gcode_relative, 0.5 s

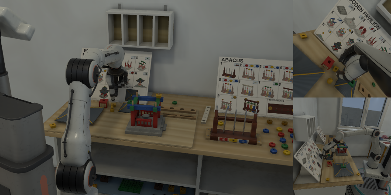R 670 277 77, -1 -1 -100, 85 53 -1, 38, tips 21 37 177, 34 96 178, 9 97 178, -14 57 93, -30 55 84. Base. Camera -636 -694 751, 79 46 -39, 51 -86 1

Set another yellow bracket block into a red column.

G91 G1 X0.7 Y1.3 Z-6.9 A0.0 B0.0 C0.0 S37.4
